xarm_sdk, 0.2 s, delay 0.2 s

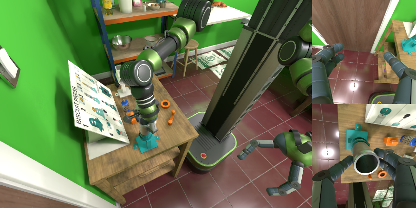R 608 11 174, 2 -20 -98, 10 -97 20, 41, tips 0 -29 145, 12 28 146, -12 31 147. L 438 355 242, 81 -9 -57, -11 -99 0, 82, tips 0 50 146, 12 -49 147, -12 -49 147. Base. Camera 743 302 662, -36 -55 -76, -85 53 1
right.set_servo_cartesian([608.3, 10.7, 174.1, 168.2, -0.2, 5.7])
right.set_gripper_position(275)
right.move_thumb(0.0, -28.8, 144.5)
right.move_index(11.5, 27.6, 146.4)
right.move_middle(-11.5, 30.7, 147.0)
left.set_servo_cartesian([438.4, 354.7, 242.1, 179.9, -54.9, -6.4])
left.set_gripper_position(551)
left.move_thumb(0.0, 50.1, 145.7)
left.move_index(11.5, -48.8, 147.0)
left.move_middle(-11.5, -48.8, 147.0)
base.move(0.0, 0.0, 0.0)

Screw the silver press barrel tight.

right.set_servo_cartesian([559.4, 0.2, 195.3, 167.6, -0.3, 5.2])
right.set_gripper_position(354)
right.move_thumb(0.0, -36.3, 145.0)
right.move_index(11.5, 35.6, 146.4)
right.move_middle(-11.5, 37.7, 147.0)
left.set_servo_cartesian([436.7, 354.7, 242.8, 180.0, -54.9, -6.5])
left.set_gripper_position(556)
left.move_thumb(0.0, 50.3, 145.7)
left.move_index(11.5, -49.2, 147.0)
left.move_middle(-11.5, -49.2, 147.0)
base.move(-0.3, 0.0, 0.0)
